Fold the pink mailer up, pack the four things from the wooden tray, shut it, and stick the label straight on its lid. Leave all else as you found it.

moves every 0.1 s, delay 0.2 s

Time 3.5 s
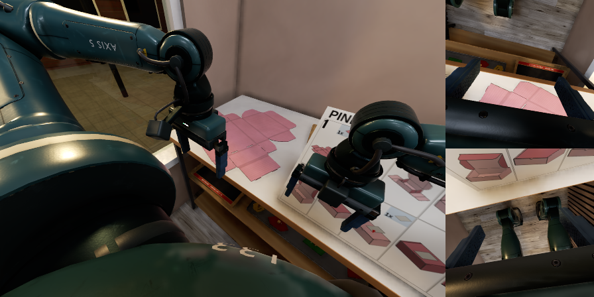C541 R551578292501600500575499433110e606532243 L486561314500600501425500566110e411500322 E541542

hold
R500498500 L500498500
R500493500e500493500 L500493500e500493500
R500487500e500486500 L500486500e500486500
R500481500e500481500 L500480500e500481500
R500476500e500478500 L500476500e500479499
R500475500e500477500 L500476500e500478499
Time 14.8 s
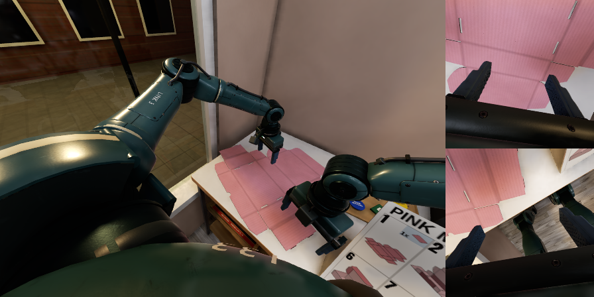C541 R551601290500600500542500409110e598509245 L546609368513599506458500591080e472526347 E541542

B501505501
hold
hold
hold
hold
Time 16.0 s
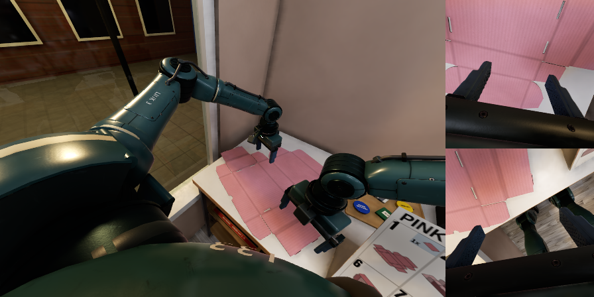C542 R545601295500600500551500414110e596509255 L533608372512599507450500586080e460526345 E536542

E376514
E385514
E410511
E446506
hold
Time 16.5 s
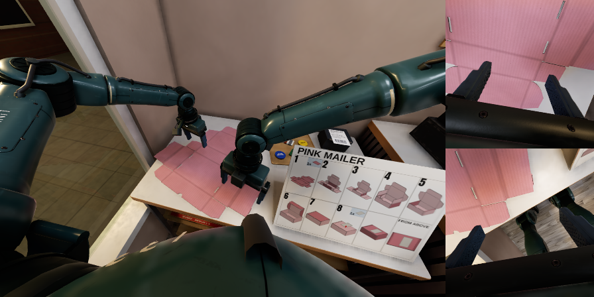C546 R500600312500600500591500458110e565508308 L447607368506599513410500543080e402524305 E501546

hold
hold
hold
hold
hold
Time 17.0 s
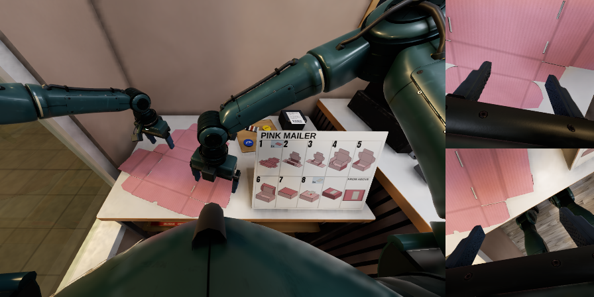C546 R493600312500600500594500466110e558508313 L435607363505599513406500534080e396524296 E496547

R500502502500500500460 L499515501501499504500
R500505503500500500460 L497531503503499508500
R500507505500500500460 L496543504504499511500e514521511
R500507506500500500460 L496547505505498512500e517528513
R500508507500500500460e499502501 L497544504505498512500e517530510
R500509507500500500460e499507502 L497535504504499510500e515526507
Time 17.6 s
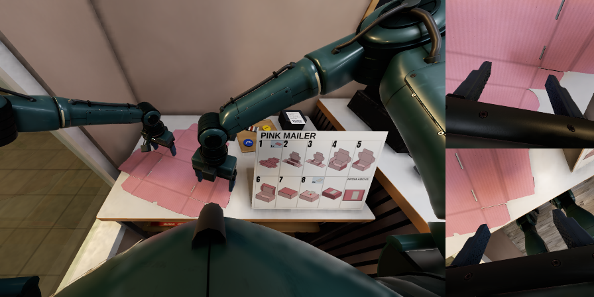C546 R493603314500600500594500466079e557510314 L433626365487597519407482531080e402533301 E496547

R500510507500500500460e500510503 L498523502502499505500
R500511509500500500460e499509503 L499513500
R500512509500500500460 L500508500
R499512509500500500460 L501508498
R500511509500500500462 L500506490
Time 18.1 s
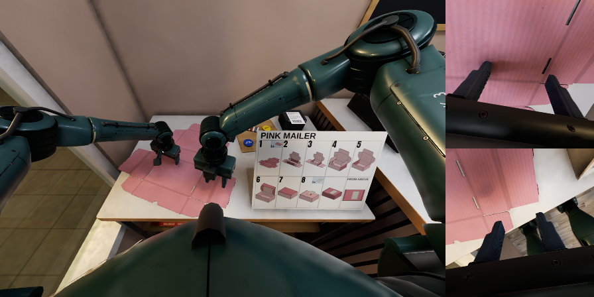C546 R493609319500600500594500466034e556514316 L432636365481596521408475530080e406541303 E496547

R500512509 L500505479e486501493
R500512509 L499505472e481503489
R499511509 L499505470
R499510508 L498505471
R500510507 L498506473498501500500
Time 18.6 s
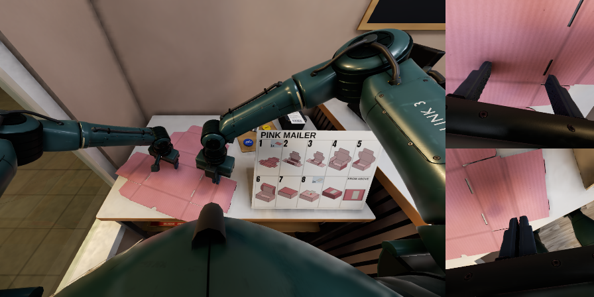C546 R493614323500600500594500466000e555519317 L433635356482596523407476529080e399541299 E496547

R500509507 L498511484494502491500
R500507506 L499516495491504482500
R500506506 L499517500492503484500
R500506505 L498518501496502491500
L498516500
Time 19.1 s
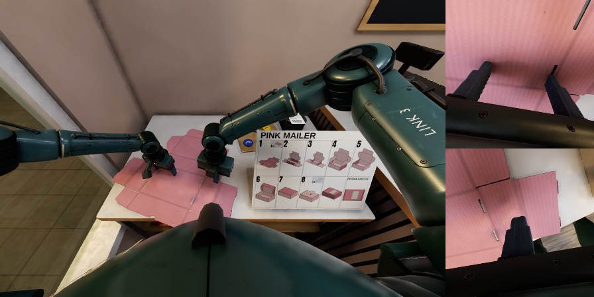C546 R493618327500600500594500466000e555523318 L433638351503599515406498534080e392544294 E496547

hold
hold
hold
hold
hold
R499501503
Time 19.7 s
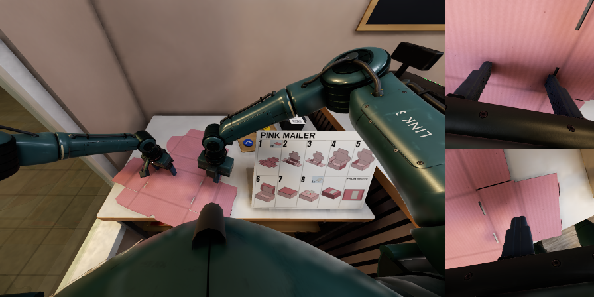C546 R493619327500600500594500466000e554524318 L432638352504599514406499534079e391544294 E496547

R499501504
hold
hold
hold
R504508511504500497500
R510516522509500494500
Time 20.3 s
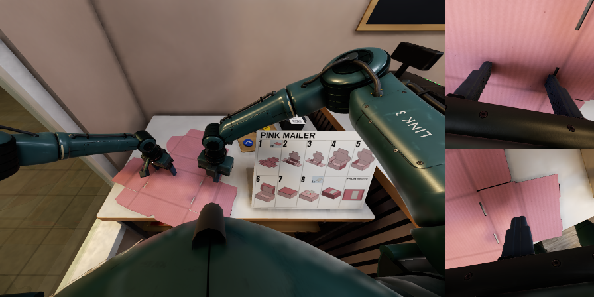C546 R493619328500600500594500466000e554524318 L432638352504599514406499534079e391544294 E496547

R514521530513499492500e497518502
R516523533514499492500e501524502
R515523530513500493500e499523501 Le501508499
R511521524510499493500e498523500 Le501509499
R505520515506499496500e500524500 Le503504501
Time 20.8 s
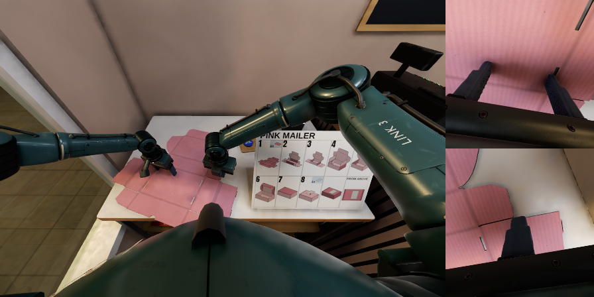C546 R501631343514596523594495466000e552533319 L432639352504599514406499534079e391545294 E496547

R502521507e502524499
R501518504e500518499
R499513502e499511499
R496507502
R493503502500500500500
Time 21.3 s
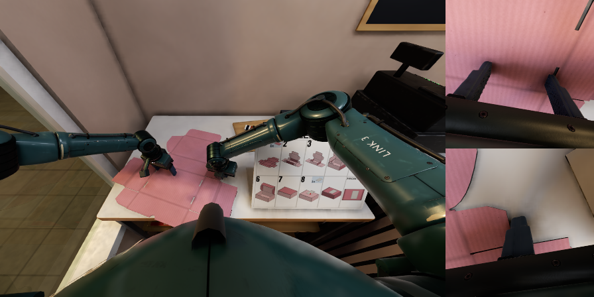C546 R502638346516595527594493467000e552543318 L432638352504599514406499534079e391544294 E496547

R490503503
R490503504
R493499504
R493493504
R492488504
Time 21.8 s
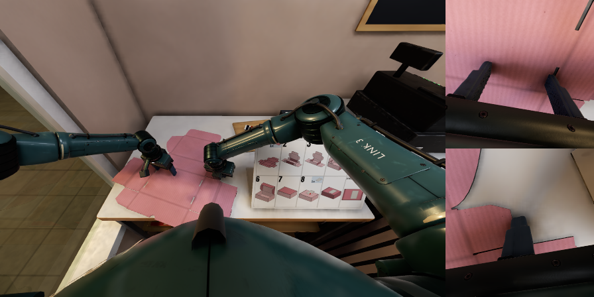C546 R500638346517595527594492466000e550543318 L432638352504599514406499534079e391544294 E496547

R491485503
R489484503
R487484504
R484485505
R480485506
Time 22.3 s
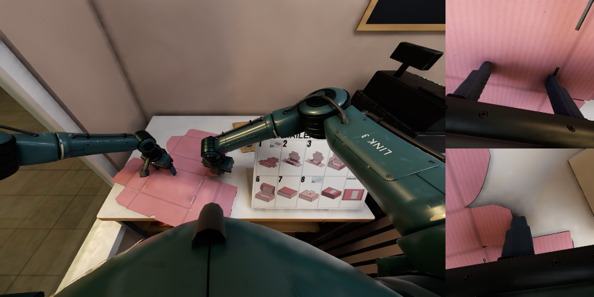C546 R498630347518595527594492466000e550539319 L432638352504599514406499534080e391544294 E496547

R475487508e484495499
R471492509501499503500e482497498
R468499511502498507500e486503498
R469503512503497510500e494505498
R471507511504496513500e498507499
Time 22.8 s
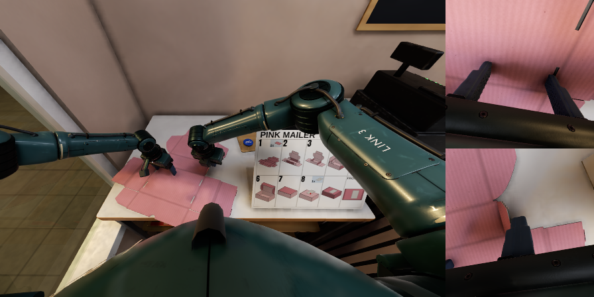C546 R485623351511595529595499468000e543537318 L432638352504599514406499534080e392544294 E496547

R472512510504495514500
R476519509504495513500
R480523509504496513500
R485526507504496513500
R490525506504496511500
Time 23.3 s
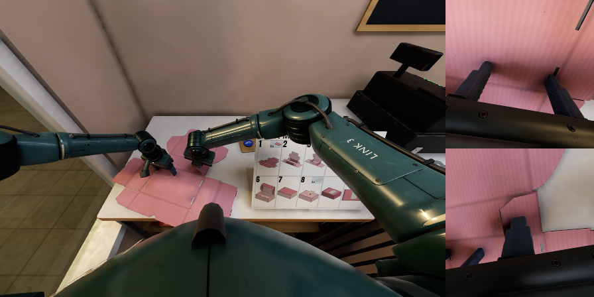C546 R473631355488593536595522476000e542545317 L432639352504599514406499534080e392544294 E496547

R495516503502498506500
R499505502
R505491500497502494500
R511477498495504487500e493476503
R520470494494505483500e492470504
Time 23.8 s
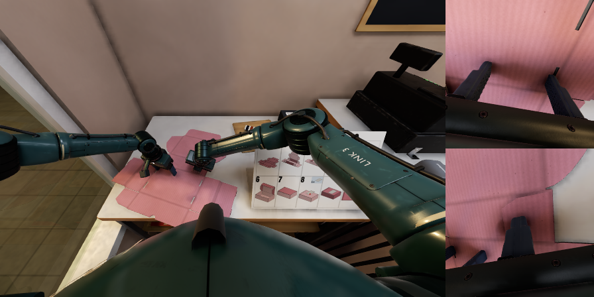C546 R471635356481590538593529479000e544549317 L432639352504599514406499534080e392544294 E496547

R529472489493505481500e497472503
R531479481492497485500e510476503
R527485473490488491500
R515491468489479495500
R500494465489472497500
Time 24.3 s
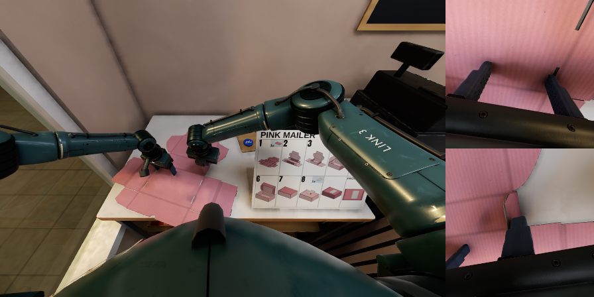C546 R485621345503597524599501484000e547535319 L432638352504599514406499534080e391544294 E496547

R490496465491470498500
R485498465492469498500e493497499
R482499465492469498500
R479499464493469498500
R474501463495469500500
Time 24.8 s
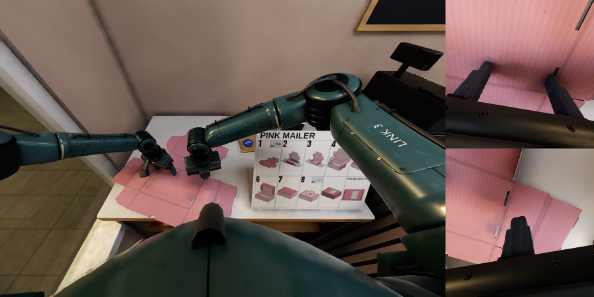C546 R480619327498599511594498535000e548533319 L432639352504599514406499534080e392544294 E496547

R467502461498468504500
R460504460501470508500e477507496
R454505459503472511500e472506494
R450507460505474514500
R449507462506477515500
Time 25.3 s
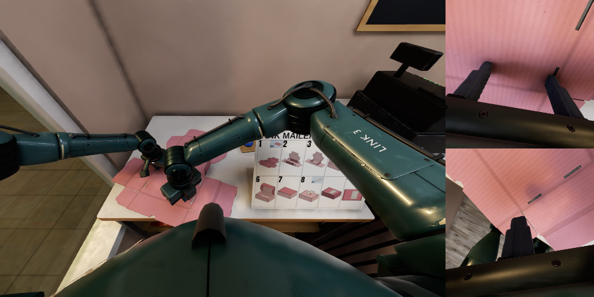C546 R461620305485599505559505580000e536536317 L432639352504599514406499534080e391544294 E496547

R456506467505481514500
R465505475504485511500
R480503487502492507500e493511496
hold
hold
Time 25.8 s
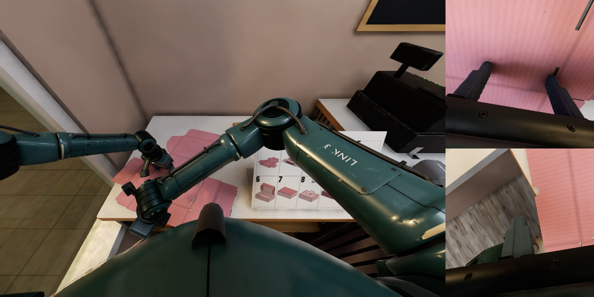C546 R441622289463593505529506596000e525543312 L432638352504599514406499534080e392544294 E496547

R500501503500500500500
R500503503
R501511506
R502519509e505518499
R503523510e508526498
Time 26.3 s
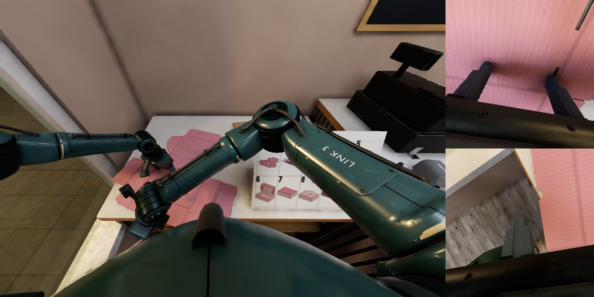C546 R441624290462592506529506596000e525545313 L432638352504599514406499534080e392544294 E496547

R503524509e505523497
R501523506
R500521504
R499516502
R500512502e502512497
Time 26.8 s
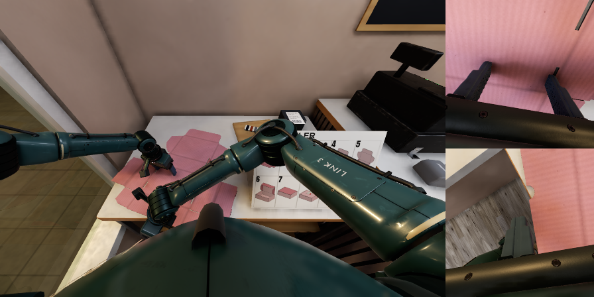C546 R442636293462592505529506596000e528555311 L432638352504599514406499534080e392544294 E496547

R501507505e506512498
R502503510e508509500
R502501511
R502500510
R502496510
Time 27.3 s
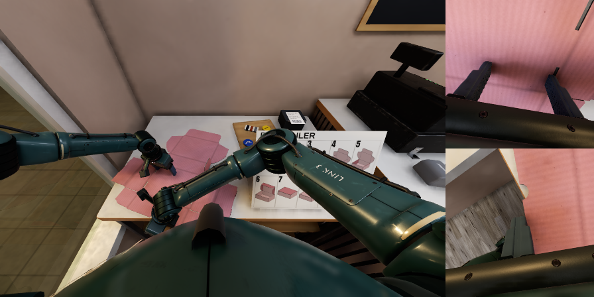C546 R443639295462592505528507596000e530560310 L432638352504599514406499534080e391544294 E496547

R502491510
R501487510
R501485510
R501483513
R502482515
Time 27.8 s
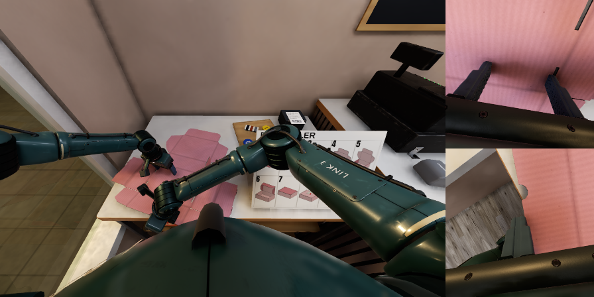C546 R444633297462593504528508596000e532557312 L432638352505599515406499533080e392544294 E496547

R503481519
R505482523502500500500
R507486529504501499500
R508491534506503498500e507484505
R510500539513506495500
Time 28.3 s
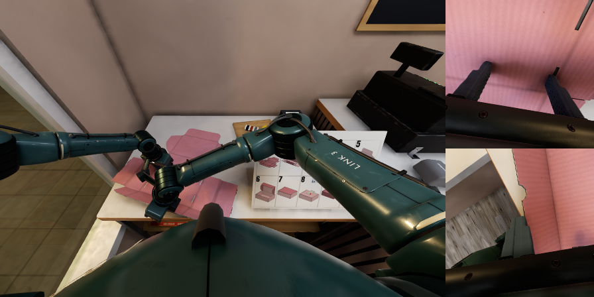C546 R446623304462593505528506596000e536550315 L432638352505599515406499533080e391544294 E496547

R511509541520509493500
R509516535522510493500
R508520531521509493500
R506527525518508493500e481518490
R504528518514506495500e485527489
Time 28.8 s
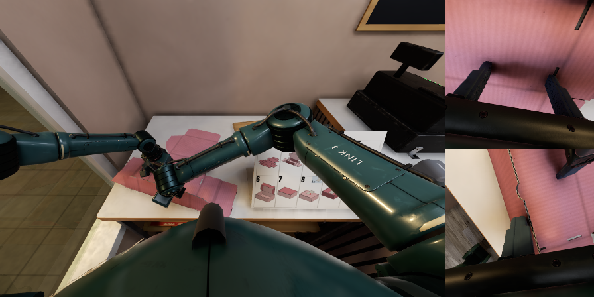C546 R451626321475589539540473587000e531547314 L432638352505599515406499533080e391544294 E496547

R502518510508504497500e494518493
R501513506501501499500
R500503500494498501500 L499515497498501500500
R498492493487496503500
R495484483482493505500
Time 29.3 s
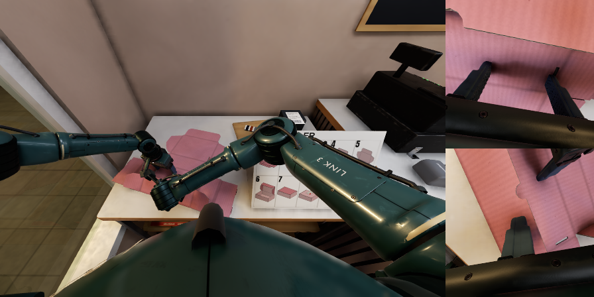C546 R452630325480584550543461582000e529552312 L432638352505599515406499533080e392544294 E496547

R493480475479491506500
R494486469479492504500
R498495466480494500500e504500501
R504505468486496493500e493501498
R508509474492498489500e489500497
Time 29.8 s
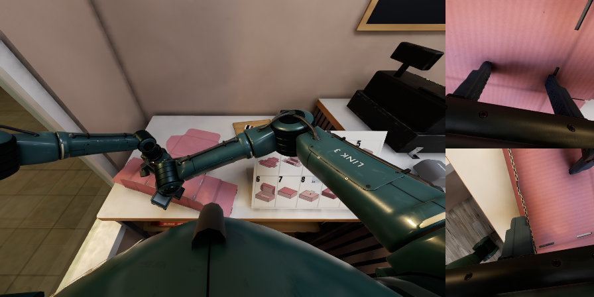C546 R450623308472595512532498595000e536550315 L432638352504599514406499533080e392544294 E496547

R506508485496499492500
R502504497498500497500
R500502501
hold
R502502500
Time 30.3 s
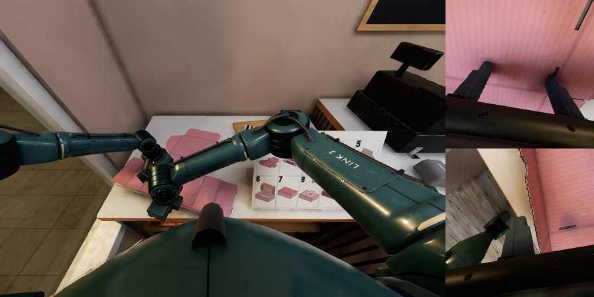C546 R452625302480598507531500595000e533550314 L432638352504599514406499533080e392544294 E496547

R514507495499500496500
R527512489498499493500
R536516485497499491500
R539517486496499490500
R539516494496499490500e515500503
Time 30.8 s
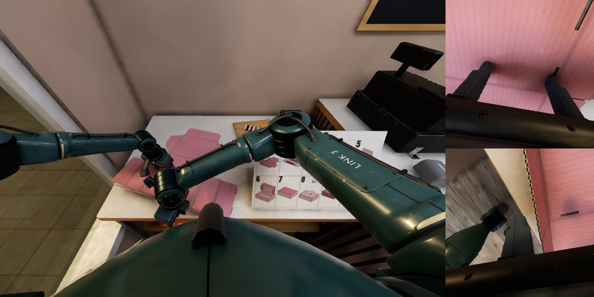C546 R465630297491599504530499595000e537551315 L432638352504599514406499533080e392544294 E496547

R535513505497499492500e517496504
R525508520
R516505531499500498500
R509502537
R503502538
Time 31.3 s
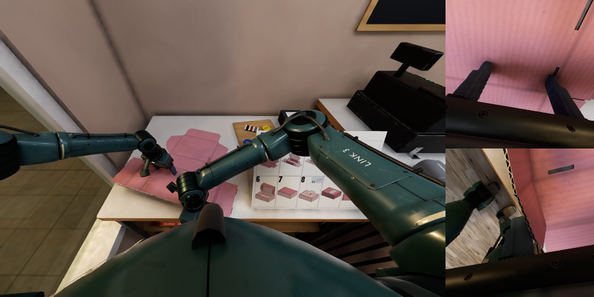C546 R479635302500600500529500596000e546551316 L432638352504599514406499533080e392544294 E496547

R494501536
R484501533
R474501526
R469501518
R467501507e469504492
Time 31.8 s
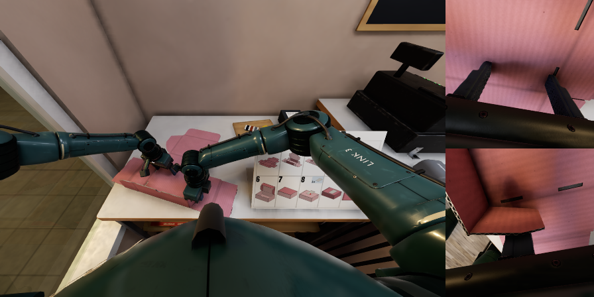C546 R474635320500600500529500596000e543552316 L432638352504599514406499533080e392544294 E496547

R468501499e470501492
R472501492
R478501489
R488501492
R497500499
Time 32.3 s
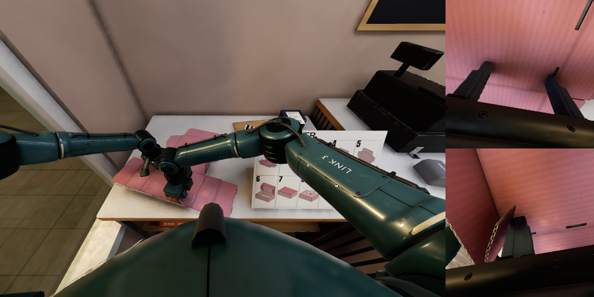C546 R458634318500600500529500596000e528553312 L432638352504599514406499533080e392544294 E496547

R510492508
R521482515
R525472514
R524465507 L499513497
R520463502e524473509 L499503498499499500500
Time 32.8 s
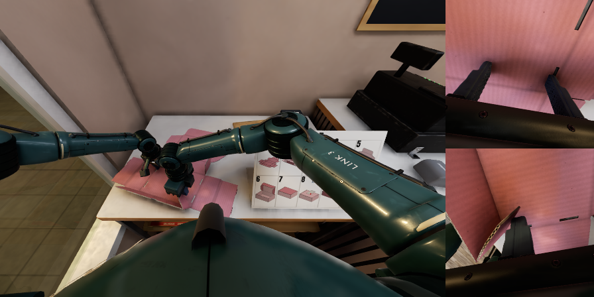C546 R466625322500600500529500596000e536548315 L432638352504599514406499533080e391544294 E496547

R515468500500500499540 L497490500498498500500
R504480502500500499540 L488476505498497500500
R493493506500500500540 L477468509498497500460
R485500511499500500540 L467474511496498501460
R481502513499500500540 L461482513495500501460e497493499
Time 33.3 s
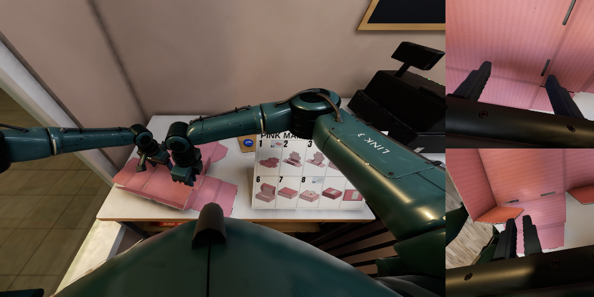C546 R469613323500600500529500596024e542540317 L425628354503599511404500529072e389540292 E496547

R480506514500500500540 L459486513494500501460e500494500
R481511513501500500540 L459486512495500502460
R486518509501500500540 L465489510496500502460
R492524506500500500534 L472492508496500501460
R497527503 L484495505
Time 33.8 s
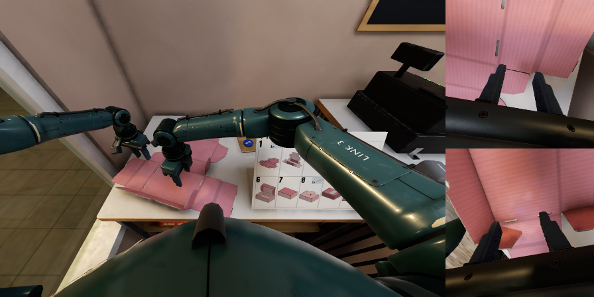C546 R461618329500600500529500596065e531545314 L406622359501600502404500529032e389538291 E496547

R499528500
R500527500 L500500500500500501500
R500525500
R500521500
R500517500
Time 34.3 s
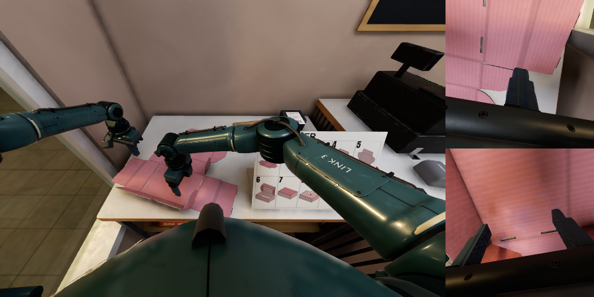C546 R460634330500600500529500596090e528554311 L402620361500600500404500529000e389539292 E496547

R500513500
R500512499e497503498
R500513500
R500515500
R500516500
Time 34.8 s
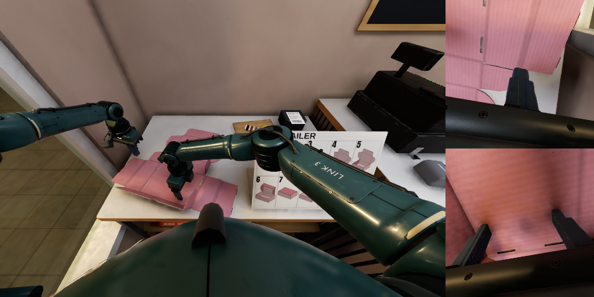C546 R460639330500600501529499596089e526556309 L402620361500600500404500529000e389538292 E496547

hold
hold
hold
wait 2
L499502503
L498503504
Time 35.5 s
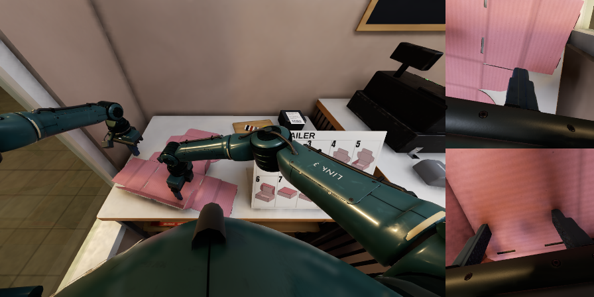C546 R459639331501600501529499596090e525556310 L402620361500600500404500529000e389539292 E496547

hold
hold
L501513515508500499500
L502524530516500498500
L502530536519499498500e506516503
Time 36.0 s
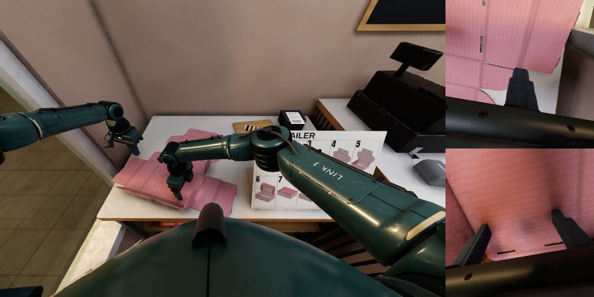C546 R459639331501600501529499596090e525557310 L402622364500600505404499529000e389540293 E496547

L502530536519499498500
L502529525514500499500
L500527513507500500500
L500521506
L500514503
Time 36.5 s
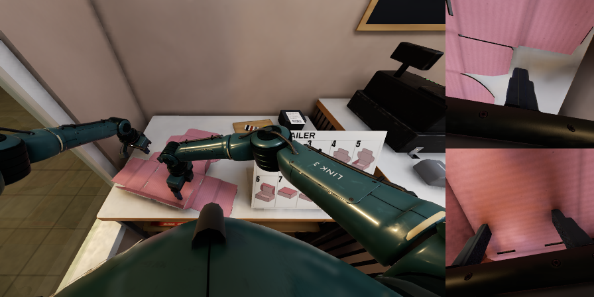C546 R460638331501600501529499596090e525556310 L403636377502595531404493528000e394550295 E496547

L503508501
L505506499
L508506498
L510505498
L508501498
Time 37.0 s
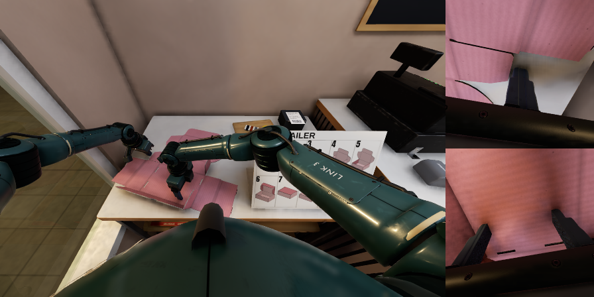C546 R460638331501600501529499596090e525556310 L404638377501595532404492527000e395551295 E496547

L506496499
L507490499
L508487498
L510487498e495488498
L512487497e496485499
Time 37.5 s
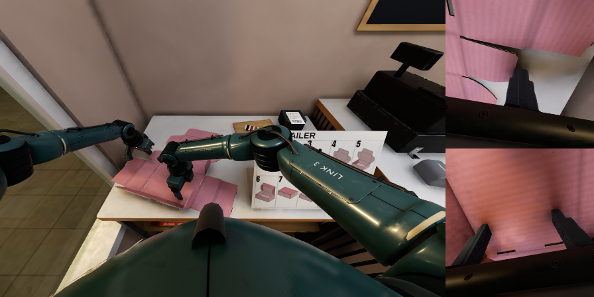C546 R460638331501600501529499596090e525556310 L405634377501595532404492527000e393548294 E496547

L515487496
L519488495
L524491493
L528495491498501497500
L532501490497502494500
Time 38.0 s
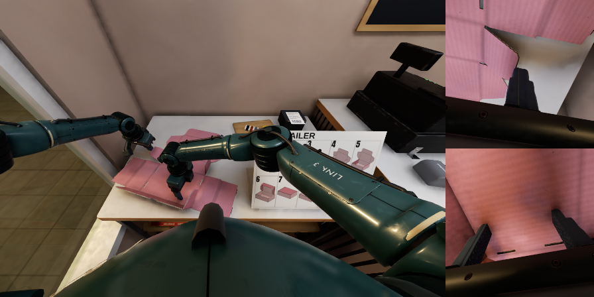C546 R460639331501600501529499596090e525557310 L414624375501595532404492527000e390540294 E496547

L530504492497503492500
L529508493497503490500
L527514493496503489500
L523520494496504489500
L518524496497504490500
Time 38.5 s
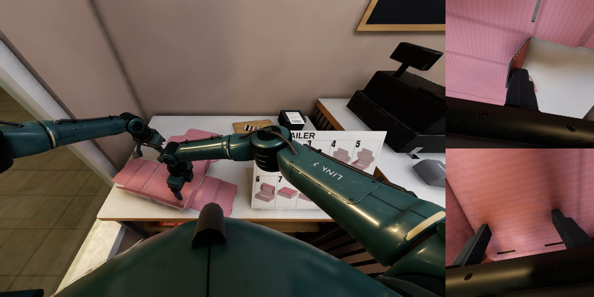C546 R459639331501600501529499596090e525557310 L428627370516595527405507531000e391543294 E496547

L513526498497503490500e507519501
L509526499497502491500
L504517500
L500506501
L495493502501499505500
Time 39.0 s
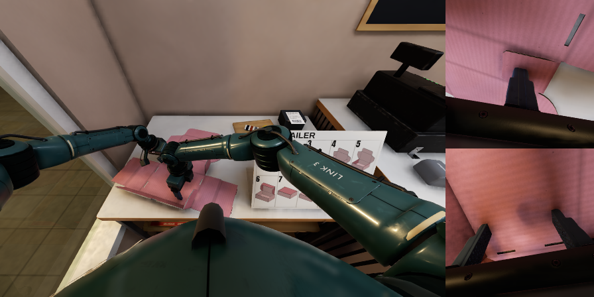C546 R460638331501600501529499596090e525557310 L435636368532592522409523535000e394552294 E496547

L488479504502498510500
L478471508503496512500
L469472509503496513500
L463478504501503512500e492478497
L461485497497511509500
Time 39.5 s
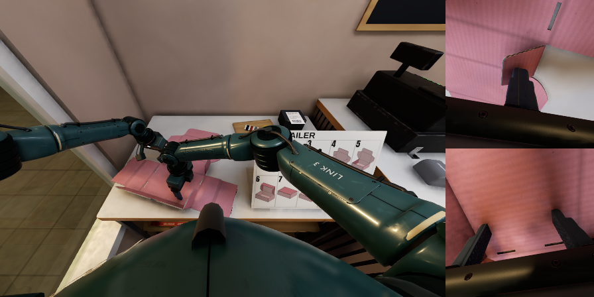C546 R459638331501600501529499596090e525556310 L426625370515595527405506532000e390542293 E496547

L466489485493520507500
L473491475492527505500
L480493469493530505500
L483496466494531506500
L484497465494531506500e484491482
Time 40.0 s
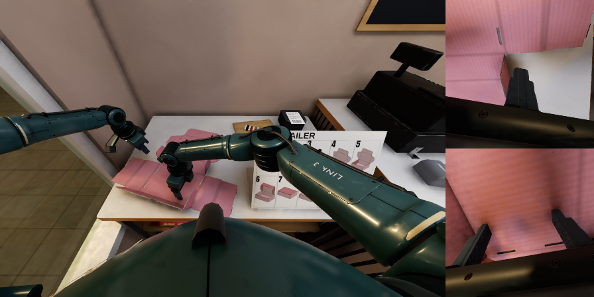C546 R459639331501600501529499596090e525556310 L410617358509599513428497570000e383537286 E496547

L485497465495531505500e484491481
L484498463495531505500e485493478
L483499461496531505500e483493473
L482499458497531504500
L481501454498531502500
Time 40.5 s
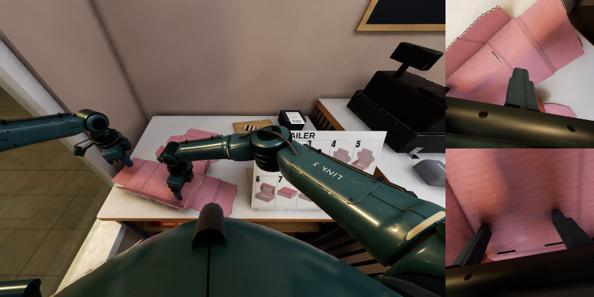C546 R459638331501600501529499596090e525556310 L402615339502600503474498596000e373532274 E496547

L481504452499529501500
L482508453499526500500
L487519466499520500500
L491531480499514500500
L497539496499507500500
